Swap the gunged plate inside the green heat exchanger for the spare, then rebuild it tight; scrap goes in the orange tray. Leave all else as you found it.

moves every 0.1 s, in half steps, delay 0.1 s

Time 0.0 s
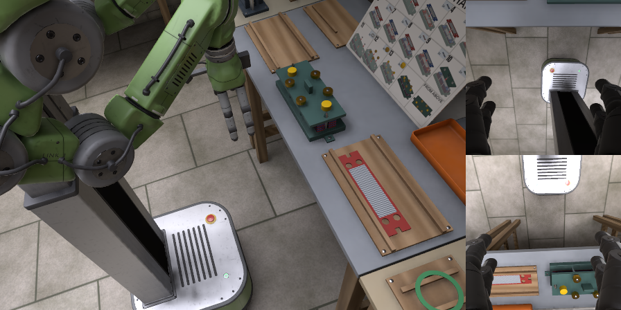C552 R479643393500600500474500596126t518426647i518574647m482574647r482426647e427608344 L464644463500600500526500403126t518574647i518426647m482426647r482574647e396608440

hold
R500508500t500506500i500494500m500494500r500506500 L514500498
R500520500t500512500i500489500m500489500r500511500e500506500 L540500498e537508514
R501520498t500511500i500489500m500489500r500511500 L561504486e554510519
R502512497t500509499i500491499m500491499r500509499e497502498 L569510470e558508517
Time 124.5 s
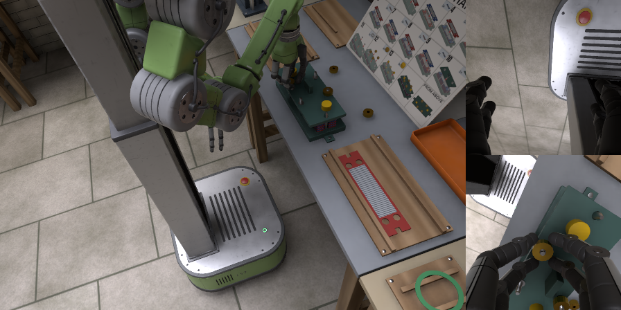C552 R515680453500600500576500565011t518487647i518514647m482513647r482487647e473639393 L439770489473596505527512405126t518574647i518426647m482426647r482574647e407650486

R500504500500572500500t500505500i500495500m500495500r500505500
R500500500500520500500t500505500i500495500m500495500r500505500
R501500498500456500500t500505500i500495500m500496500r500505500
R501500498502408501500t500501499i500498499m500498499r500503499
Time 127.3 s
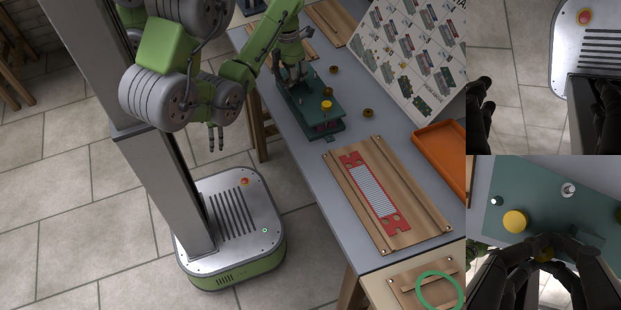C552 R515681452500600500571500429000t520502642i518508648m482500643r482493647e471632391 L439770489473596505527512405126t518574647i518426647m482426647r482574647e406651486

R500500500500428500500t499517489i500460470m500470478r500539471
R500500500500472500500t499499499i500484489m500493495r500515490
Rt499485504i500503498m500512503r500496499
Rt499484505i500506499m500514504r500492500
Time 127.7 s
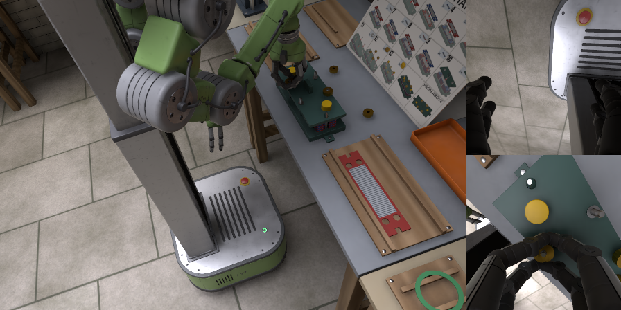C552 R515681452501600500594499465000t520499642i518507646m482501643r482493646e471631391 L439770489473596505527512405126t518574647i518426647m482426647r482574647e406651486

R500498500t499486505m500514504
Rt499492502i500506501m500511502r500493501
Rt499498500i500502500m500505501r500498500
Rm500501500
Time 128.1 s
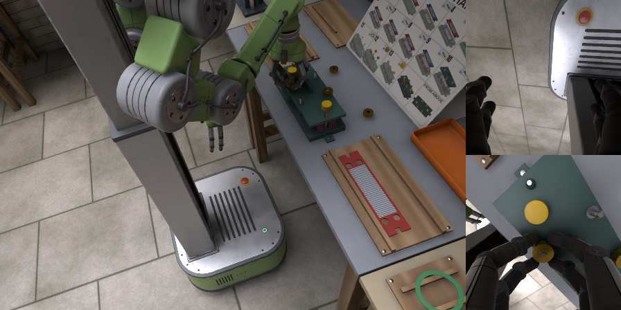C552 R515680452500600500594500465014t518485647i518514647m482515647r482485647e471631391 L439770489473596505527512405126t518574647i518426647m482426647r482574647e407651486

Rt500501500m500499500
hold
Rm500499500
hold
R500498500500508500500
R500494500500548500500
R500488500502592501500
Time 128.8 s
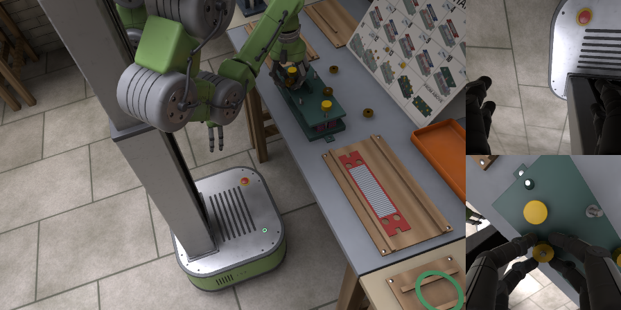C552 R515680452500600500592500460013t518485647i518514646m482515647r482485646e471631391 L439770489473596505527512405126t518574647i518426647m482426647r482574647e406651486

R500490500502614501500
R501496498500620500500
R501500498500620500500
R500500500500620500500
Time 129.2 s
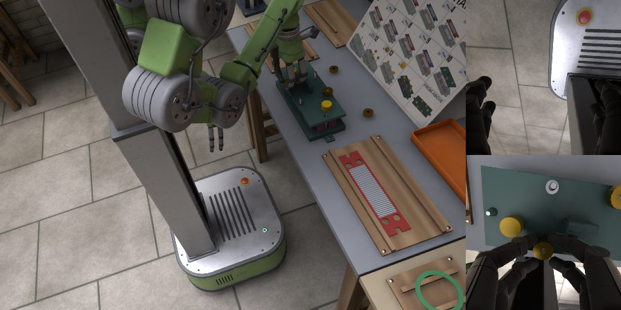C552 R516679452500600500534500406013t518485647i518514646m482515647r482485646e472634392 L439770489473596505527512405126t518574647i518426647m482426647r482574647e406651486

R498500499500620500500
R498500499500620500500e502508504
R500500500500620500500e502498501
R500500500500620500500e502494501
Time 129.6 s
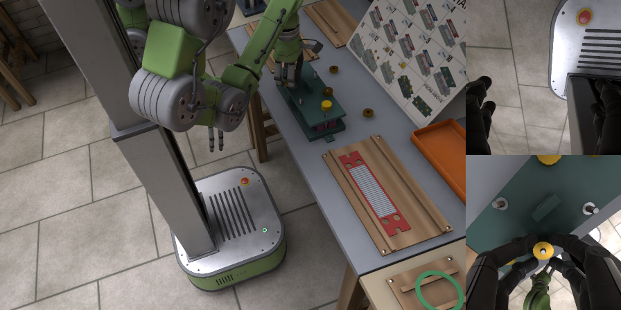C552 R515679452500600500441500419013t518485647i518514646m482515647r482485646e472638392 L439770489473596505527512405126t518574647i518426647m482426647r482574647e407650486

R500500500500620500500
R500500500500620500500e502504501
R500500500500620500500e500498500
R498500499500620500500e498496499
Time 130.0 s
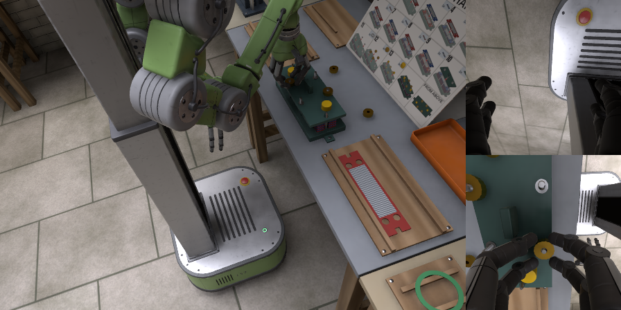C552 R516679453500600500402500482013t518485647i518514646m482515647r482485646e472639393 L439770489473596505527512405126t518574647i518426647m482426647r482574647e407650486

R500500497500622500500e498496499 Le500502500
R501500498500620500500e500502500
R500500500500620500500e502502501
R500498500500620500500e500502500
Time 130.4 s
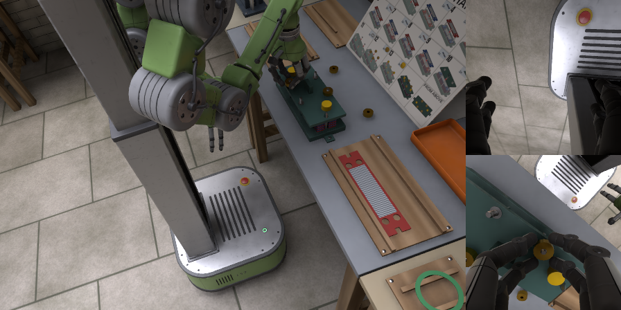C552 R515679452500600500423500564013t518485647i518514646m482515647r482486646e472638393 L439770489473596505527512405126t518574647i518426647m482426647r482574647e407650486

R500500500500620500500e498500499
R500500500501620498500e500500500
R500500500501620498500e498500499
R501500498502620501500e500500500
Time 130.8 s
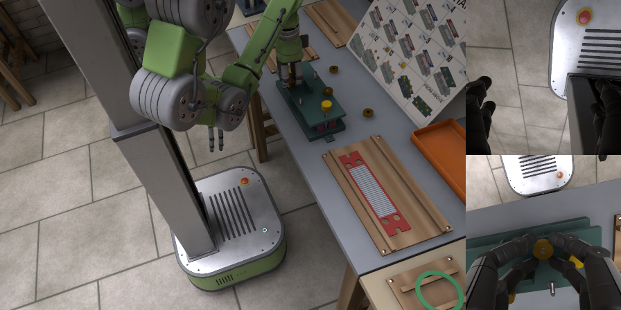C552 R515679453500600500510500599013t518485647i518514646m482515647r482486646e472638393 L439770489473596505527512405126t518574647i518426647m482426647r482574647e407650486

R501502498502620501500e500502500
R500506500500620500500t500503500i500498501m500497500r500502501e500504500
R500508500500622500500t500505500i500496501m500495500r500504501
R500508500500612500500t500505500i500495500m500494500r500505500
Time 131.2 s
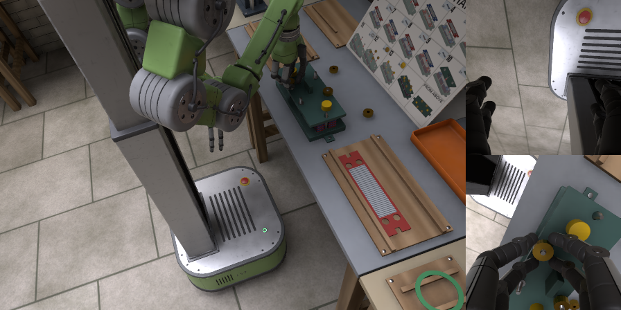C552 R515680453500600500583500556009t518488647i518513647m482513647r482487647e473640393 L439770489473596505527512405126t518574647i518426647m482426647r482574647e407650486

R498504499500572500500t500505500i500494500m500494500r500506500
R498502499500520500500t500506500i500494500m500494500r500506500
R500500497500458500500t500505500i500494500m500495500r500506500
R501500498500408500500t500511495i500484492m500483492r500517492e495478494 Le499500502
